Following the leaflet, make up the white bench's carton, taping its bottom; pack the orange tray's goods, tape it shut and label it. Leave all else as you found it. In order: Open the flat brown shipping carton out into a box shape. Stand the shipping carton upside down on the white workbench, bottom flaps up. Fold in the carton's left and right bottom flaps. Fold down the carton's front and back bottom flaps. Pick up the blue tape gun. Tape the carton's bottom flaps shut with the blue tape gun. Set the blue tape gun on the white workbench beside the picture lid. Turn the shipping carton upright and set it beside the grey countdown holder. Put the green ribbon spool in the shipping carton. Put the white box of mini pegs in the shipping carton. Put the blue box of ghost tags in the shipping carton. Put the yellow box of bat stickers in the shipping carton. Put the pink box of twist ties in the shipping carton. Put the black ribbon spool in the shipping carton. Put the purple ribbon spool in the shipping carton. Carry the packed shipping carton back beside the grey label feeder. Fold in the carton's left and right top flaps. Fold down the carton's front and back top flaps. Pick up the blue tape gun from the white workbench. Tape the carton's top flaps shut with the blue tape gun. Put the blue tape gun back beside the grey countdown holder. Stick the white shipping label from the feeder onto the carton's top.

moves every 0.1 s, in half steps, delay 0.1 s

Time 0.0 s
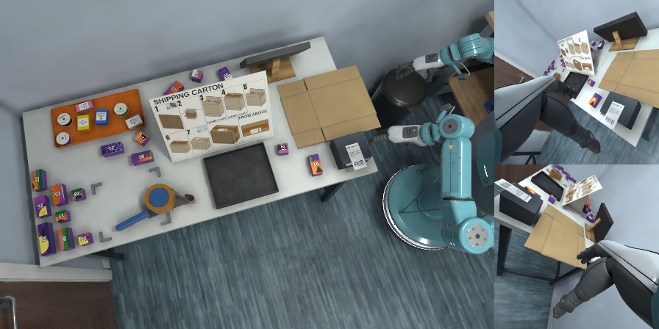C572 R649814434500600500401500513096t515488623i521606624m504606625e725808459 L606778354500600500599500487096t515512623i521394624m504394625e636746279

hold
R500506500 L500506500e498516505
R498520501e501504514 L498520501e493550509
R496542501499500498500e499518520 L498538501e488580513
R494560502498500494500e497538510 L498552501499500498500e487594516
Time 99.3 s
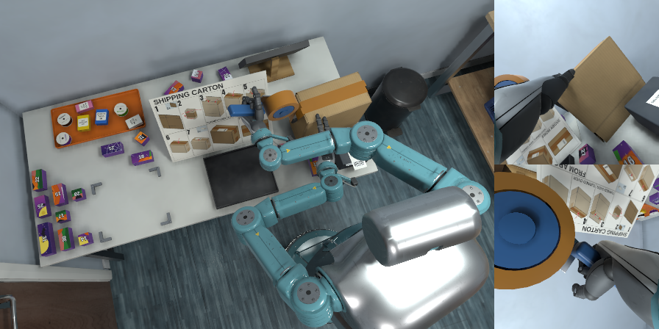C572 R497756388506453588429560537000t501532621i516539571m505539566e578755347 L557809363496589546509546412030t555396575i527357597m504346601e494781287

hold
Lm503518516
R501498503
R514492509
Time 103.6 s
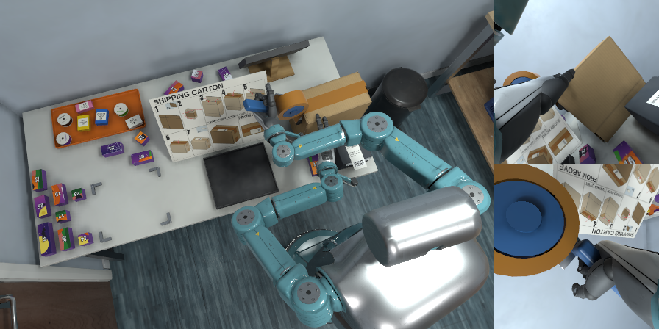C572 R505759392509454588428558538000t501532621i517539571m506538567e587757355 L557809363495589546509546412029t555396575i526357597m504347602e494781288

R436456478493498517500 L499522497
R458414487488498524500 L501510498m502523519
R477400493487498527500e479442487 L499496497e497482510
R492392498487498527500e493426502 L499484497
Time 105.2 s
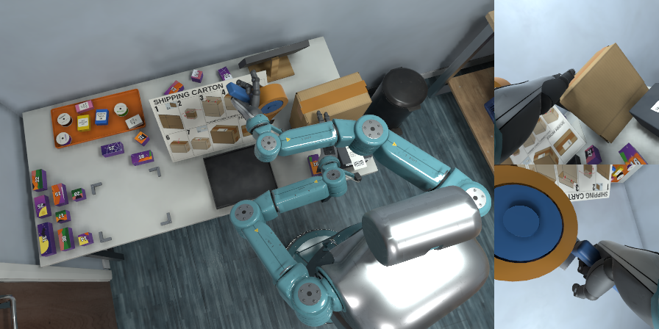C572 R494733388519470593412537530000t501532621i516539571m506538567e575740345 L557800362496592540510540409028t555396574i527357597m504349604e494775291

R572490571473492519500 L491470482479488493500
R583490577471492520500 L491470481478490491500
R585494571469494519500 L488472477478492489500
R584498566469496519500 L486476477479494487500
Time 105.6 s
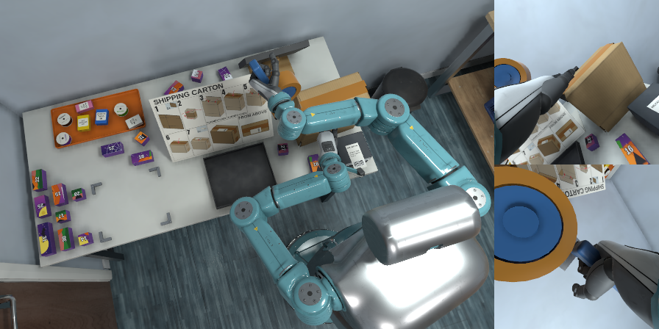C572 R509732402517490598406528519000t501532621i516539571m506538567e590738359 L555795358499596527518527405029t555396574i527357597m504347602e494773293

R587504563467498519500 L488480479480498485500
R592510561467500517500 L487482481481500481500
R594514555465500516500 L487486481483502480500
R594518549465502516500e586512525 L486488483488504479500
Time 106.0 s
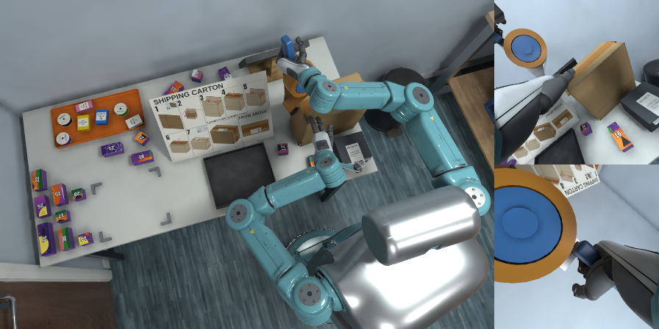C572 R528734416514515598402518512000t501532621i516539571m506538567e609741370 L552790353511599513521510403029t555396574i527357597m504347602e492772292

R595520545466504514500e584512518 L486490485490506478500
R597526539465506512500e582514511 L485492487491508476500
R597530533465510512500e580514506 L485494489493508475500
R597534526465512510500 L485494489495508475500
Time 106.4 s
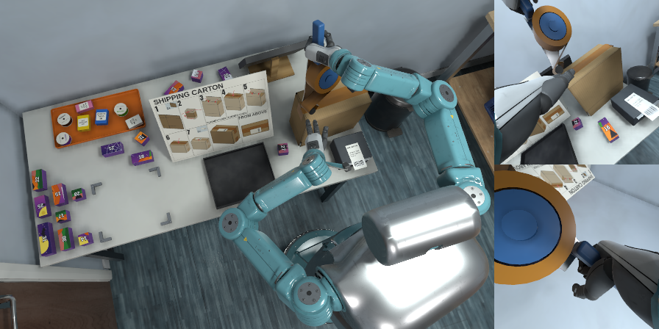C572 R548740425514540590401510511000t501532621i516539571m506539567e628745374 L550788349528596505517500401029t555396574i527357597m504347602e487774286

R596536520466514508500 L482496490498510474500
R596540514464514508500 L481496494500510475500
R594542507464516508500 L478498495502508475500
R596544503466518508500 L476500497503508476500e477514455
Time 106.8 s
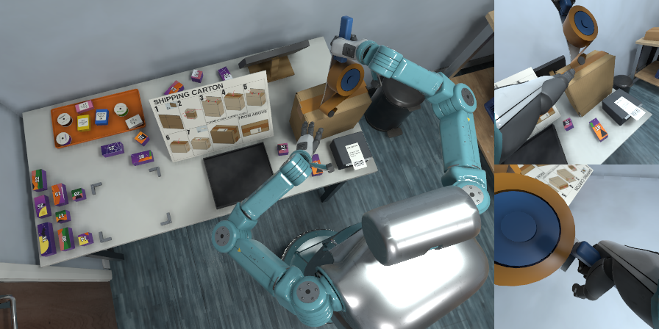C572 R569750428519561577402507518000t501532621i516539571m506539566e644748374 L547787347545589501510496401029t555396574i527357597m504347602e482778278

R593546498467520506500 L474502496506508475500
R591550491467522504500 L474502496508508475500
R589552484468524502500 L471502497508508475500
R586550481470526503500 L469504499508506475500
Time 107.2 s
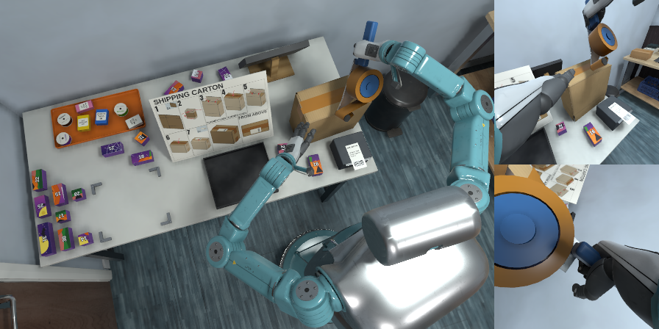C572 R589761427526577558405508531000t501532621i516539571m506539566e658751371 L542787347561579502503500400029t555396574i527357597m504347602e477781268

R583550476470528503500 L469506499510506476500
R581552471470528503500 L467506498512504476500
R575552467472528502500 L463508497514502477500
R572552464474530502500 L461510498514502477500
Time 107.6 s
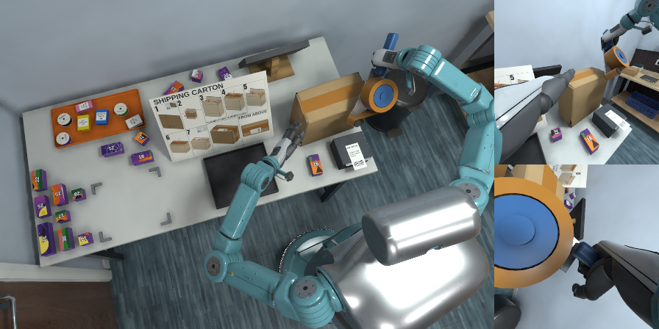C572 R607773421533587535413514547000t501532621i516539571m506539566e671753365 L536787347574567505500507400029t555396574i527357597m504347602e476786259

R567552460474530502500 L461512498513502479500
R563550459475530500500 L459514497515500480500
R560550456475532500500 L458514495517498478500
R557550453477532501500 L454516494517498478500
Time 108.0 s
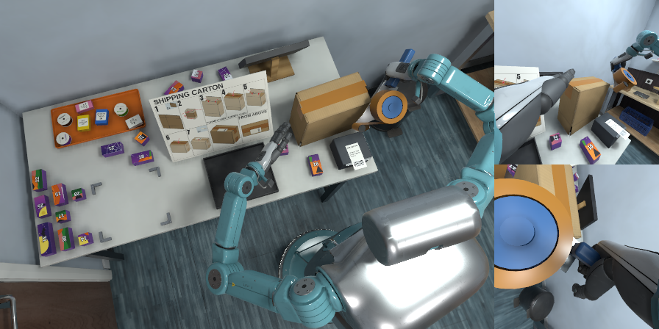C572 R622785412538592513425523562000t501532621i516539571m506539566e682752358 L527789346584554511501518402029t555396574i527357597m504347602e477790250

R553548452479532500500 L452518491517496480500
R551546451479532500500 L452520491516494482500
R545546449479534500500 L451520489516492482500
R542546448481534500500 L448522486516492482500
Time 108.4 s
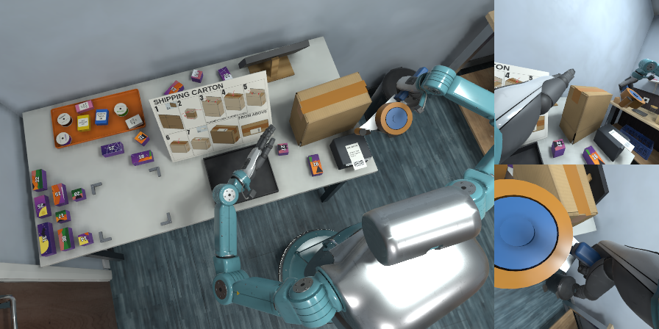C572 R634795400539591491442533574000t501532621i516539571m506539566e690748351 L517793345590539520509530405029t555396574i527357597m504347602e482797243

R538546447483534501500 L446526485516490482500
R536544446484534499500 L445526483516488484500
R532544445484534499500 L445528481516486484500
R528542446485536500500 L445528476516484484500
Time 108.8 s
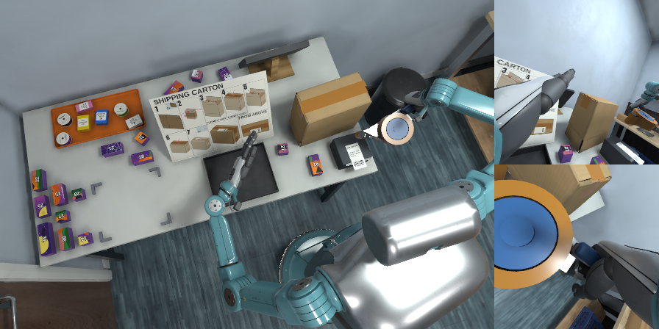C572 R642806388536589471463542583000t501532621i516539571m506539566e695744346 L506797342592524532521539410029t555396574i527357597m504347602e488802239

R523540447485536500500 L443530474515484486500
R521540448487536500500 L443532469514482488500
R519540447487536500500 L443532467514480490500
R517540447487536500500 L444534464511480491500
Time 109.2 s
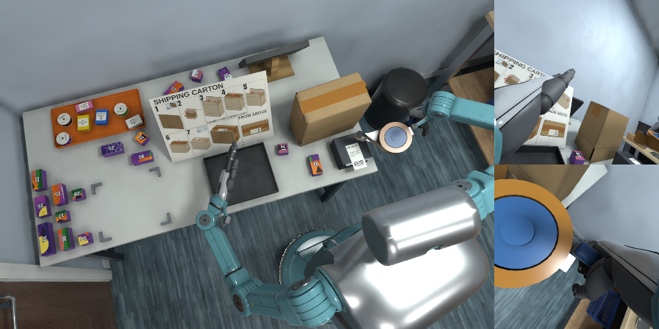C572 R647815376527585454486550585000t501532621i516539571m506539566e698740343 L493803336588510546536546419029t555396574i527357597m504347602e495807236

R512538447490536499500 L443534461511480491500e516508484
R510536449490536499500 L444534459511478491500
R504528459492528499500 L456526467506482494500
R502514482 L480512483
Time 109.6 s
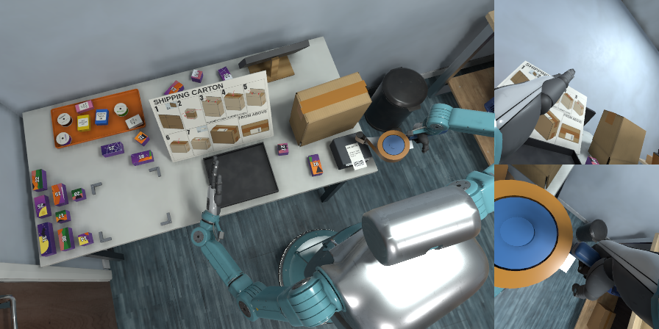C572 R649823364516580442510557582000t501532621i516539571m506539566e699739341 L481810328580501560551550430029t555396574i527357597m504347602e499809233

L497502497500498500500
hold
R498496499501500504500
L500500500
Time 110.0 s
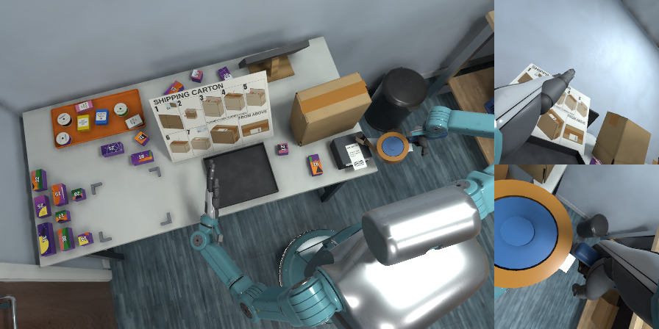C572 R649824363514580441512558581000t501532621i516539571m506539566e699740341 L480811327579500561553550431029t555396574i527357597m504347602e500810232

R500498500501500504500
hold
R500498500501500504500
hold
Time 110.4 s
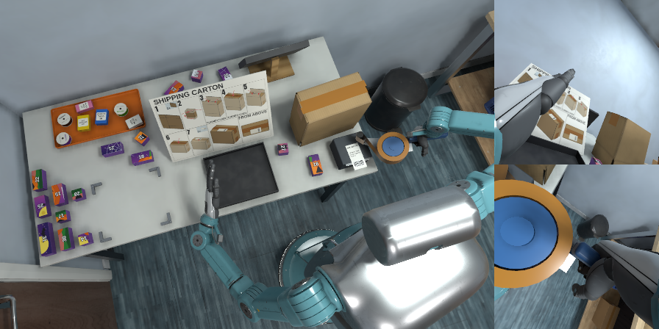C572 R649824363513580441512558581000t501532621i516539571m506539566e699739341 L480811327579500561553550431029t555396574i527357597m504347602e500810232

hold
Lt503502501i500501502
Lt519519511i498509510m500506506
Lt522548530i496523520m500521516
Lt501576544i495532523m500531519
